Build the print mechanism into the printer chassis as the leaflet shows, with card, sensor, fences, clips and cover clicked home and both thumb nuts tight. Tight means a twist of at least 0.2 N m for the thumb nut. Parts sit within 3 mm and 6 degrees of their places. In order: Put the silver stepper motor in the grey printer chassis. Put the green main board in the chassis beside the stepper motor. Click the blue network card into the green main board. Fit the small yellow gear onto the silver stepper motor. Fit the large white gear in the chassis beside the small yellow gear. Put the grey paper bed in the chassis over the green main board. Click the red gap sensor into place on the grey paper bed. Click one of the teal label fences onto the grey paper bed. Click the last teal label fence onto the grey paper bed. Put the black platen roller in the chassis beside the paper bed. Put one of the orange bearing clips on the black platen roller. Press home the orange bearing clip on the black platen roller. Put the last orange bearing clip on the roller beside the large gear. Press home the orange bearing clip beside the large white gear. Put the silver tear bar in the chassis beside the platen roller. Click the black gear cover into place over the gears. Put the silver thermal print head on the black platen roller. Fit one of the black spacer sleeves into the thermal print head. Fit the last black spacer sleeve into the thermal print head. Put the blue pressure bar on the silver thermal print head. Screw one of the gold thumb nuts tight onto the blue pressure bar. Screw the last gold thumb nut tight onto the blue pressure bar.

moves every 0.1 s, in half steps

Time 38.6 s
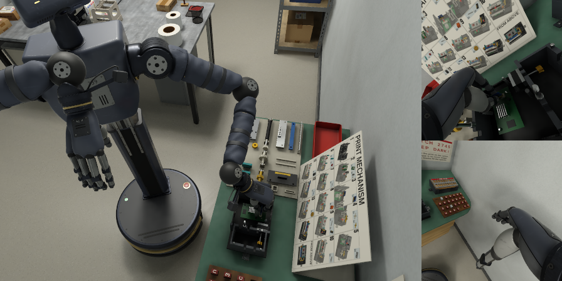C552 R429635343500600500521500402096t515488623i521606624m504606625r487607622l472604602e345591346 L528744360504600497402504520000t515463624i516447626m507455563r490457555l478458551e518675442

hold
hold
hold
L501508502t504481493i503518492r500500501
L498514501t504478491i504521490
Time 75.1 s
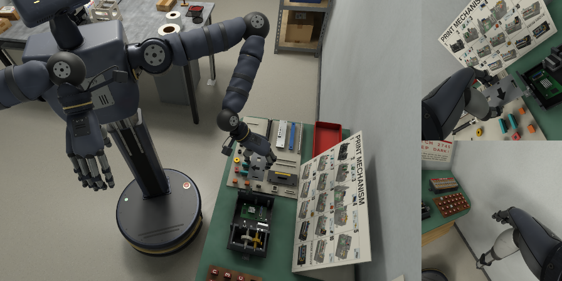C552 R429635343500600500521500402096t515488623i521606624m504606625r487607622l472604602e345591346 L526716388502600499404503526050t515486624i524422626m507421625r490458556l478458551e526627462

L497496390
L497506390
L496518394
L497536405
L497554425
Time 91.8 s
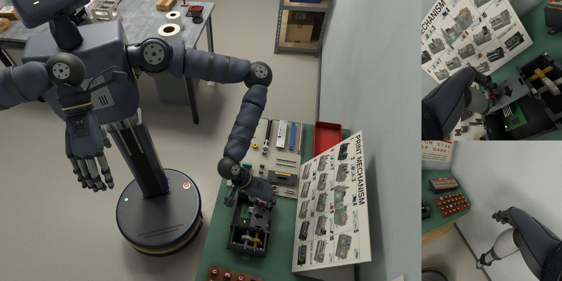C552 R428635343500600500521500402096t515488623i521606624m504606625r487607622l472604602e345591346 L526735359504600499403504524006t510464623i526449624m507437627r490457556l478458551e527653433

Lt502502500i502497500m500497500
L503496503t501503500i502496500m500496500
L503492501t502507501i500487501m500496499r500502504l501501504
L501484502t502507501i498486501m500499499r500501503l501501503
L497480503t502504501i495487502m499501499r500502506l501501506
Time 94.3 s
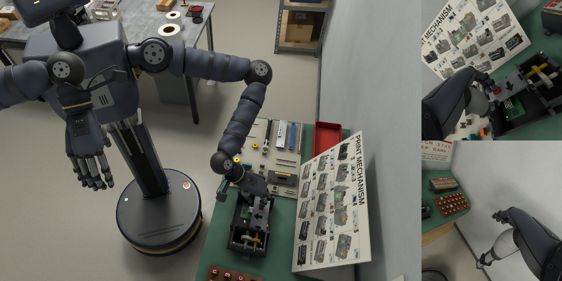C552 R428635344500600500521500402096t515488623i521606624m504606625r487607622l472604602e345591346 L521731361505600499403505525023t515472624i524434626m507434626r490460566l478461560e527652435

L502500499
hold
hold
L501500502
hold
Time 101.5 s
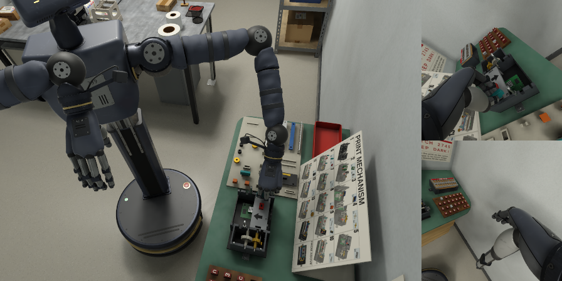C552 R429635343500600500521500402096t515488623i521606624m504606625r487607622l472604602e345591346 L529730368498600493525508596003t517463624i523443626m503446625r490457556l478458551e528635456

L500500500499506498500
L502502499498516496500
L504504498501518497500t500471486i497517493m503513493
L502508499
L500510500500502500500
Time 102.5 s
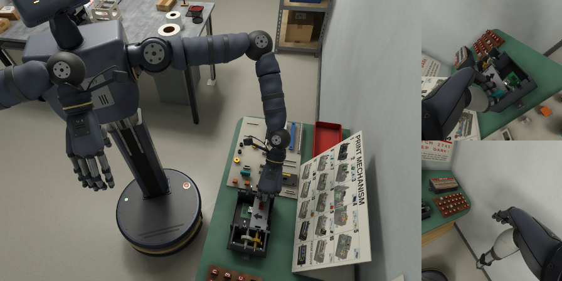C552 R429635343500600500521500402096t515488623i521606624m504606625r487607622l472604602e345591346 L529734368499600493534507594004t516463624i524444626m506445625r490457556l478458551e528637453

Lt499471486
hold
hold
L500512500t500464481i496519491m499517490
L501522502t501463480i495520490
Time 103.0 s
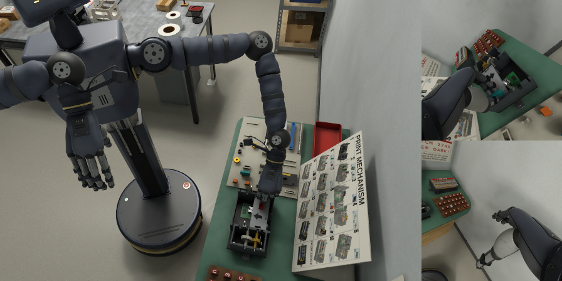C552 R429635343500600500521500402096t515488623i521606624m504606625r487607622l472604602e345591346 L529734368499600492534507594004t516463624i524444626m506445625r490457556l478458551e528638452

L499528503
L497536503t504462479i492518492m498518490
L496536502t504462479m498518489
hold
L498524501
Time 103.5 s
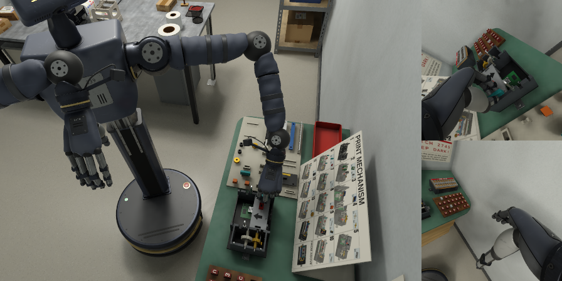C552 R427635344500600500521500402096t515488623i521606624m504606625r487607622l472604602e345591346 L529735368500600492534508594003t516462624i526444626m505444625r490457556l478458551e528638452

L498512501
L498504501
L498496501
L498494501
hold
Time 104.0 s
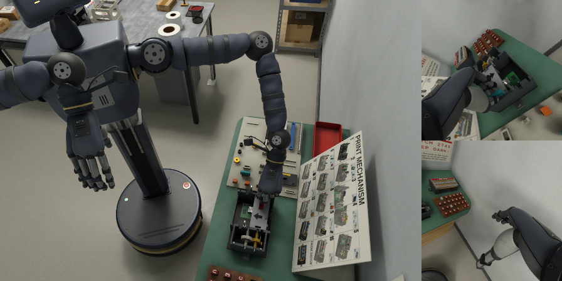C552 R429635343500600500521500402096t515488623i521606624m504606625r487607622l472604602e345591346 L529734368499600493534507594003t517463624i526444626m504445625r490457556l478458551e528638453

hold
hold
Lt503471486i495515493m501514492
Lt501489497i498505498m501505498
Lt500501500i500499500m499499500
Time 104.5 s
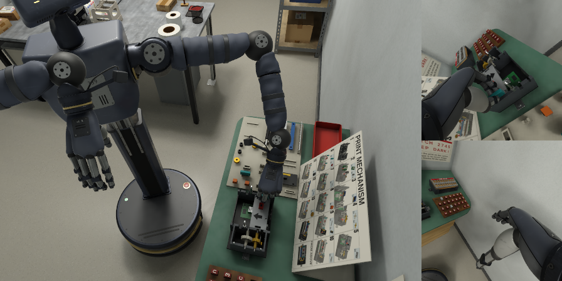C552 R429635343500600500521500402096t515488623i521606624m504606625r487607622l472604602e345591346 L529734368499600493534507594005t517464624i526443626m507444625r490457556l478458551e528637453

L498498501t499502500i500498500m497498500
L498492501t499503500i500497500m498497500
L498486501t500503500i500496500m499496500
L500478500t499505500i499494500m500494500r500502504l501502502
L500474500t499503500i498496500m501496500r500501504l500501503
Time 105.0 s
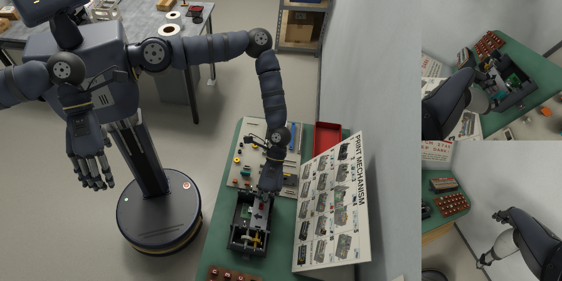C552 R429635343500600500521500402096t515488623i521606624m504606625r487607622l472604602e345591346 L529730368499600493534507594016t516469624i526437626m504438625r490458558l478459552e528636454

L500482500m502498500r500502507l501502506
Li499500500l500501503
Lr500500504
Lr500500502l500500502
Li499501500r500500502
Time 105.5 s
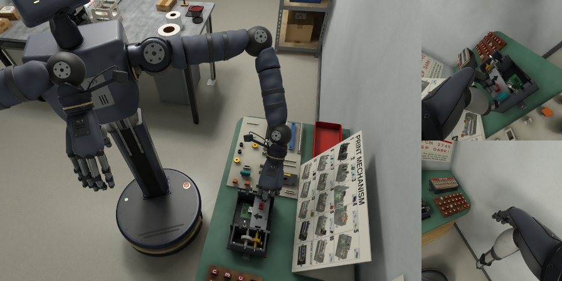C552 R429635343500600500521500402096t515488623i521606624m504606625r487607622l472604602e345591346 L529729368499600493534507594018t516470624i524436626m506437625r490459564l478460557e528635455

L498496501
L498490501r500500502l500500502
L500484500
L500478500
L500470500l501501501
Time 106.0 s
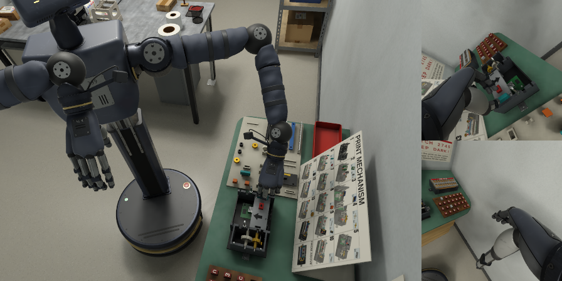C552 R429635343500600500521500402096t515488623i521606624m504606625r487607622l472604602e345591346 L529725368499600493534507594018t516470624i523437626m506437625r490459566l478460559e528634456

L500468500
L500480500
L499492498
hold
hold
hold
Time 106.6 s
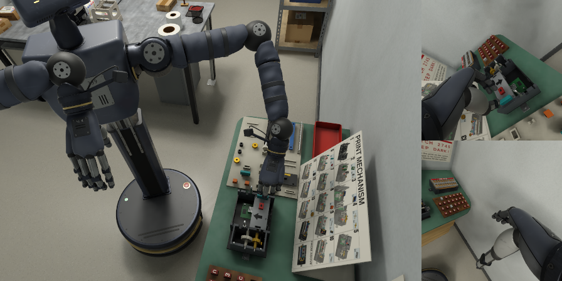C552 R429635343500600500521500402096t515488623i521606624m504606625r487607622l472604602e345591346 L529721368499600493534507594018t516470624i523437626m506437625r490459566l479461560e527632458

L499500498
L494498492496500500500
L487494480494502501500
L482492469490502502500
L475490459486502504500
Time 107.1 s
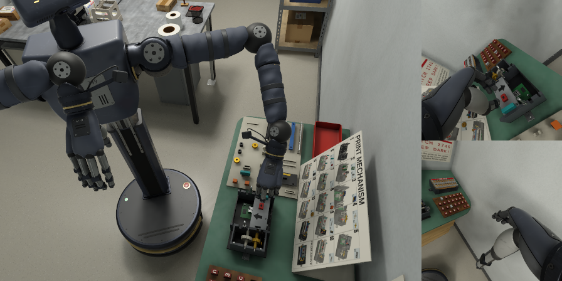C552 R429635343500600500521500402096t515488623i521606624m504606625r487607622l472604602e345591346 L526720363498599487535513593018t516470624i523437626m506437625r490459566l479461560e528633457

L470488452484502503500
L465484446482500504500
L460482439479498507500
L456480436477496508500
Re498500501 L455480435477494508500e501532478
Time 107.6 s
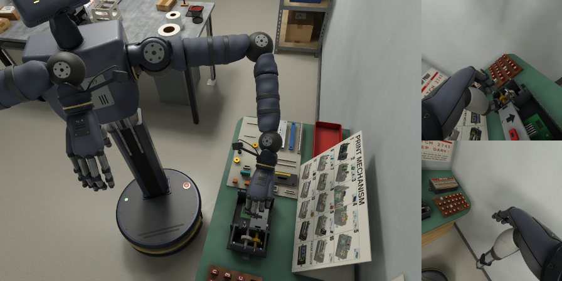C552 R429635343500600500521500402096t515488623i521606624m504606625r487607622l472604602e345591346 L517716348493595470533530589018t516470624i523437626m506437625r490459566l479461560e529638451

L454480435475492509500e498542481
L454482437476488511500e497544484
L463480442480484513500
L468484449482480514500
L475492459487476515500
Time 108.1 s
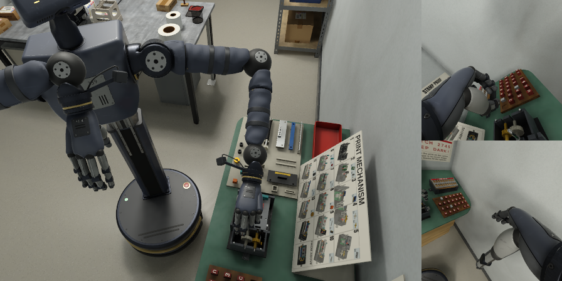C552 R429635343500600500521500402096t515488623i521606624m504606625r487607622l472604602e345591346 L506711331488587451518550585018t516470624i523437626m506437625r490459566l479461560e528650446

L486496469490472513500e486558502
L498500481494470511500e482560508
L507506492500470511500e479560516
L517506503506470508500e477558521
L523506516511474504500e475554527
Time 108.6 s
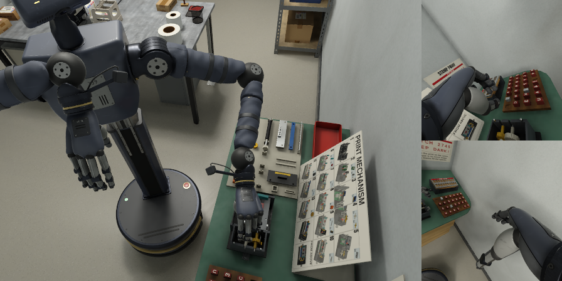C552 R429635343500600500521500402096t515488623i521606624m504606625r487607622l472604602e345591346 L507712327494585448486551585018t516470624i523437626m506437625r490459566l479461560e523665449

L529506524513478501500e472550530
L529506535517482499500e471544533
L530506548522488499500e471540537
L526506558523494498500e470536540
L523506566523500498500e469532543
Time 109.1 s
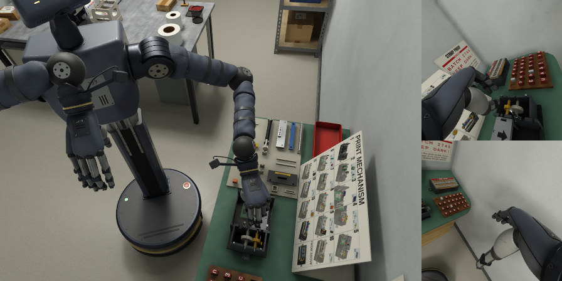C552 R429635343500600500521500402096t515488623i521606624m504606625r487607622l472604602e345591346 L515714341500593464476535591018t516470624i523437626m506437625r490459566l479461560e515677459

L519504572523504498500e468528545
L514502579522510499500e466522546
L511498583520514500500e467516548
L507494584518518501500e468512547
L505490585517520499500e469508544
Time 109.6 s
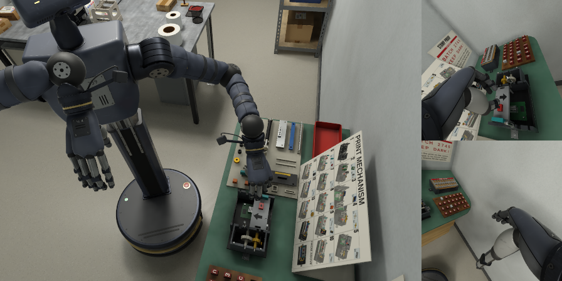C552 R429635343500600500521500402096t515488623i521606624m504606625r487607622l472604602e345591346 L518714364497598482487517598018t516470624i523437626m506437625r490459566l479461560e505683472

L503488584514522498500e469504544
L498484580511522500500e471500544
L497482576508522499500e472496541
L497480571505524498500e475494537
L495480566505522496500e476494535
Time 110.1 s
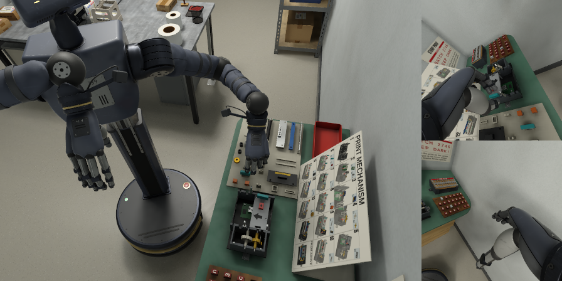C552 R429635343500600500521500402096t515488623i521606624m504606625r487607622l472604602e345591346 L518710384496599490506510599018t516470624i523437626m506437625r490459566l479461560e497683484

L495482557503520497500e480492529
L496482550503518497500e483492525
L495484542501516497500
L496486535501512497500
L496488526501510497500
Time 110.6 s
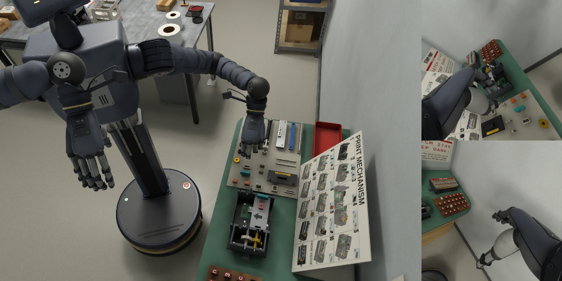C552 R429635343500600500521500402096t515488623i521606624m504606625r487607622l472604602e345591346 L516705398498600492523508597018t516470624i523437626m506437625r490459566l479461560e491681491

L497492517502508499500
L498496510
hold
hold
L500502500t499501500i500499500m500499500
L500516500t499502500i500498500m500498500
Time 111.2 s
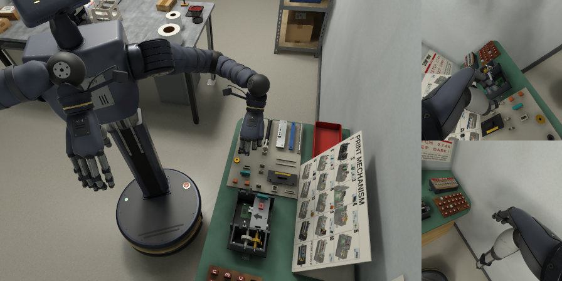C552 R429635343500600500521500402096t515488623i521606624m504606625r487607622l472604602e345591346 L516704400498600493526508596018t515470624i523437626m506437625r490459566l479461560e490680493

L499532498
L499548498t500501500
L500562500
L500578500
L502588499
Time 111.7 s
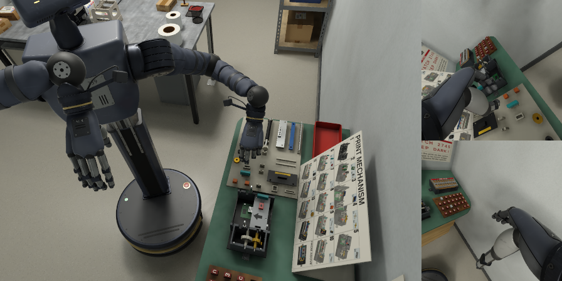C552 R429635343500600500521500402096t515488623i521606624m504606625r487607622l472604602e345591346 L516719400498600493525508596021t515471624i523435626m506435625r490459566l479461560e486684492

L500588500
L500582500
L499570498
L500556500
L498542501
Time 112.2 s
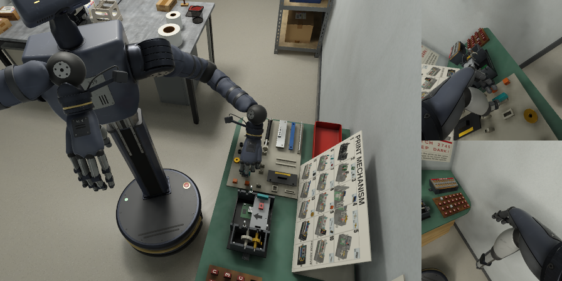C552 R429635343500600500521500402096t515488623i521606624m504606625r487607622l472604602e345591346 L516740400498600493526508596021t515471624i523435626m506435625r490459566l479461560e481690490

L498530501
L500516500
hold
L500500500
hold
Lt500496500i500506500m500504500
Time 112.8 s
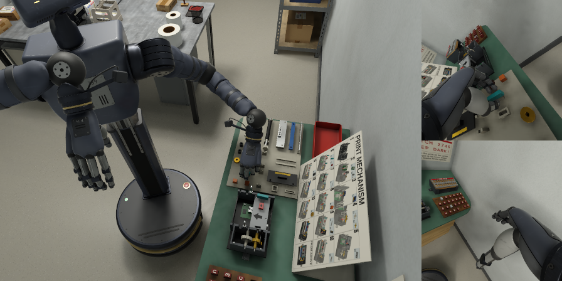C552 R429635343500600500521500402096t515488623i521606624m504606625r487607622l472604602e345591346 L516744400498600493525508596021t515471624i523435626m506435625r490459566l479461560e480691489

L500498500497500499500t500495500m500505500
L500498500497498499500i500507499m500505500
Lt500496500i500507499m500505500
L498500501500500500500t500496500i500506500m500505500
L500500500500502500500t500496500i500505500m500505500
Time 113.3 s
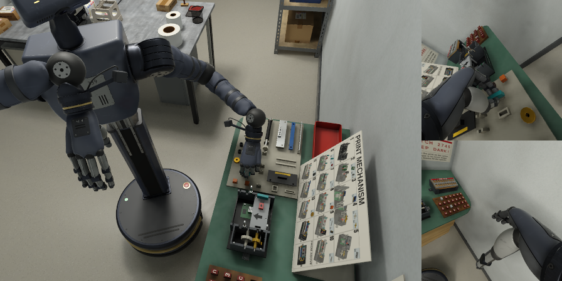C552 R429635343500600500521500402096t515488623i521606624m504606625r487607622l472604602e345591346 L516744400498600491525509596007t515466625i524444626m506443626r490459566l479461560e480691490

Lt500501500i500499500m500506500
Lt501489496i499506497m500505497r500500499l500499499
Lt503477491i497512495m499509494r500500497l500500497
Lt504468485i496516493m499512492l501500497
Lt504470486r500500497l501500497
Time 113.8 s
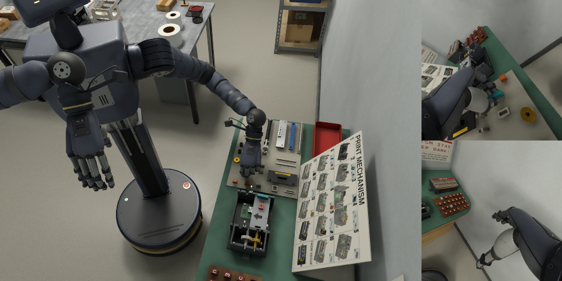C552 R429635343500600500521500402096t515488623i521606624m504606625r487607622l472604602e345591346 L516744400498600491526509596004t515464624i523445625m506445625r490459564l479461558e480691489

L498496501i497516493r500500497l501499497
L500490500t503471487r500500497
L500484500r500500497l500500498
L500478500r500500497l500500498
L499466498
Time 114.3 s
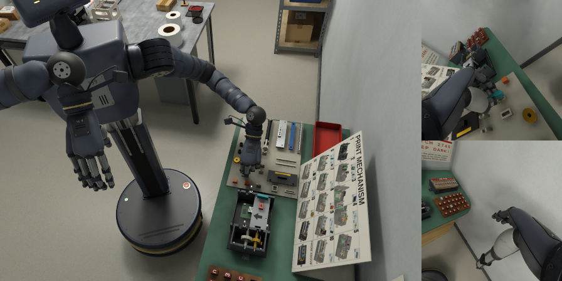C552 R429635343500600500521500402096t515488623i521606624m504606625r487607622l472604602e345591346 L516740400498600491525509596004t515464624i522445626m506445625r490460559l479460553e480690490

L499452494r500499497l500499498
L501440482
L505430467
L504428446r499499499l500499499
L507432427
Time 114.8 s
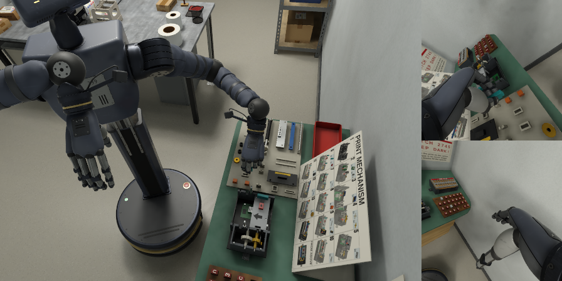C552 R429635344500600500521500402096t515488623i521606624m504606625r487607622l472604602e345591346 L517722391498600491526509596004t515464624i522445626m506445625r490458557l479459551e489687487

L507446413
L508460406r500499499
L509474402
L509484397
L509498397
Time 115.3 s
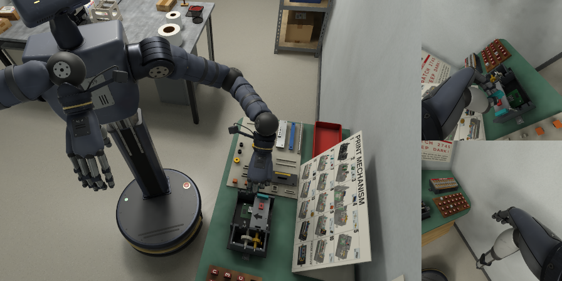C552 R429635343500600500521500402096t515488623i521606624m504606625r487607622l472604602e345591346 L519714367498600492526508596004t515464624i522445626m506445625r490457556l478459551e507683467

L508512400498502501500
L507526407
L505538419
L503548439
L501552462
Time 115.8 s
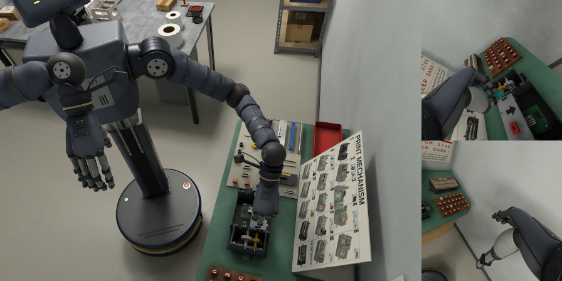C552 R429635343500600500521500402096t515488623i521606624m504606625r487607622l472604602e345591346 L522723343498600492526508596004t515464624i522445626m506445625r490457556l478459551e511685446

L498546481
L499536494499500498500
L499520498
hold
hold
hold
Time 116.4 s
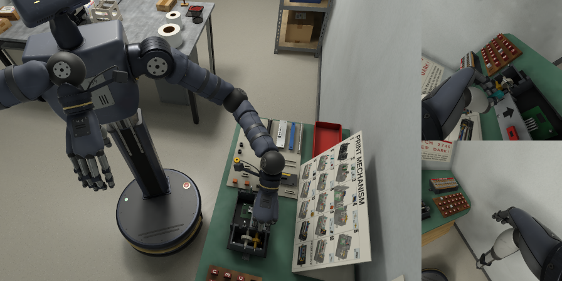C552 R429635343500600500521500402096t515488623i521606624m504606625r487607622l472604602e345591346 L521730341498600492526508596004t515464624i522445626m506445625r490457556l478459551e509688443

hold
L501502502t502472488
L501504502501498502500
L500506500
L500508500
L500510500
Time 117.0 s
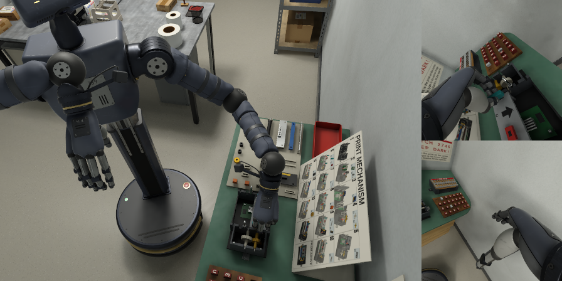C552 R429635343500600500521500402096t515488623i521606624m504606625r487607622l472604602e345591346 L522731342497600492525508596004t514464624i522445625m506445625r490457556l478459551e508688443

L500512500
L500512500
L498512501
L498508501
hold
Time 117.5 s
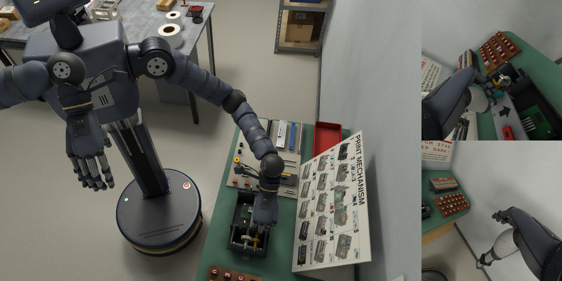C552 R429635343500600500521500402096t515488623i521606624m504606625r487607622l472604602e345591346 L521734341497600492525509596004t514464624i522445625m506444625r490457556l478459551e508689443

hold
L500512500t504465482i497520490m499516491
L500524500t504464481
L498530501i497521490m498517491
L497536503m496517491
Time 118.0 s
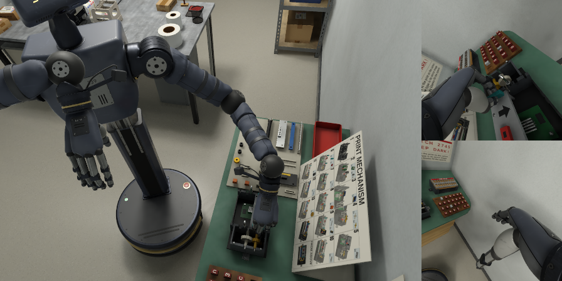C552 R428635344500600500521500402096t515488623i521606624m504606625r487607622l472604602e345591346 L522735341498600491525510596003t514463624i522445625m509445625r490457556l478459551e507690442

L497536503t506464480m496517490
L499534503
L501524502
L502512504
L502502504
